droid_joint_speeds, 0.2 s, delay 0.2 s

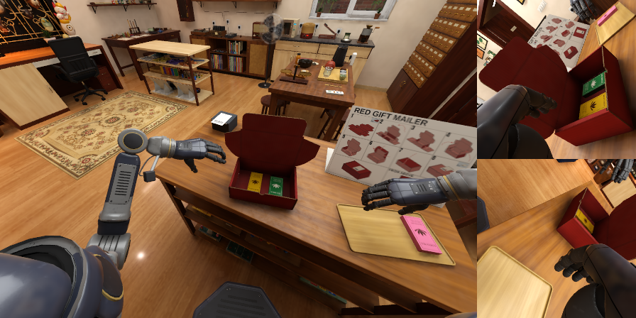R joints 83 74 -72 82 109 -97 -88, 407 -398 939, 14 -1 -99, 5 100 0, 83, tips 15 -2 125, 21 95 125, 4 96 125, -13 96 122, -28 97 106. L joints 54 42 -43 102 84 -88 -54, 478 170 973, 30 -30 -91, -24 90 -37, 96, tips 16 11 123, 21 -102 125, 4 -104 126, -13 -105 122, -28 -103 103. Torso joints 529. Base. Camera 114 11 1393, 69 10 -71, 14 -99 0

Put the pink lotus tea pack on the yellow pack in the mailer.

[-0.20, 0.28, 0.02, -1.24, -0.06, -0.41, -0.95, 0.14, 0.000, 0.000, 0.000, 0.000, 0.000, 0.000, 0.000, 0.000, 0.000, 0.000, 0.000, 0.000, 0.000, 0.000, 0.000, 0.00, 0.01, 0.00, 0.00, 0.01, 0.00, 0.01, 0.00, 0.000, 0.000, 0.000, 0.000, 0.000, 0.000, 0.000, 0.000, 0.000, 0.000, 0.000, 0.000, 0.000, 0.000, 0.000, -0.004, 0.000, 0.000, 0.00]
